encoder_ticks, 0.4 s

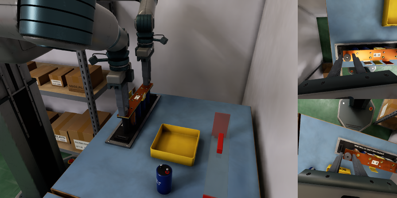R joints 93 20 -114 122 -101 69 -79, 449 -50 121, 0 -1 -100, -3 100 -1, 40. L joints 88 45 -109 125 77 -74 82, 476 205 120, 0 0 -100, -1 -100 0, 40. Torso joints 786. Base. Camera 699 -665 557, -21 83 -52, 97 22 -3
3102,2281,749,3436,901,2838,1154,40,3045,2559,813,3467,2919,1203,2977,40,786,0,0,2048

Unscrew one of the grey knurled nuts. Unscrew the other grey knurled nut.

3065,2299,802,3438,894,2888,1838,40,3099,2548,752,3471,2932,1244,2291,40,782,0,0,2048
